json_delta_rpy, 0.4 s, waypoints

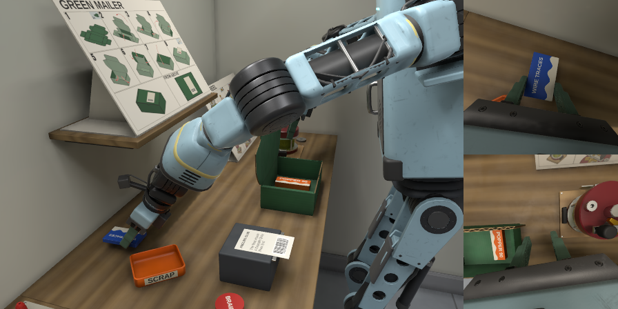R 332 -212 884, 26 0 -97, 17 -98 4, 40. L 612 363 787, 59 3 -81, 5 -100 0, 54. Base. Camera 147 972 1286, 30 -88 -38, -95 -32 -2

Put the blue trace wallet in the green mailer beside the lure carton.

{"right": {"position": {"x": -0.5, "y": 0.0, "z": -0.2}}, "left": {"position": {"x": -120.0, "y": -56.0, "z": 54.2}, "rotation": {"roll": -0.2, "pitch": 1.2, "yaw": -5.0}, "grip": 0.47}, "base": {"forward": -0.2, "left": 0.0, "turn_left": 0.0}}
